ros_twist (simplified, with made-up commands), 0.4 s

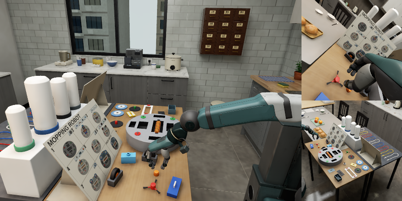R 39 -543 980, 0 3 -100, -6 -100 -3, 22, tips 15 28 124, 24 65 126, 7 66 125. Base. Camera 631 -444 1495, -91 -20 -37, -23 97 2

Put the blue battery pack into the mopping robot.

twist: {linear: {x: -0.036, y: 0.152, z: -0.103}, angular: {x: -0.07, y: -0.02, z: -0.13}}
gripper: {position: 0.022}
thumb: {thumb_x: 0.000, thumb_y: 0.000, thumb_z: 0.000}
index: {index_x: 0.000, index_y: 0.000, index_z: 0.000}
middle: {middle_x: 0.000, middle_y: 0.000, middle_z: 0.000}
cmd_vel: {linear: {x: -0.001, y: 0.000}, angular: {z: 0.000}}
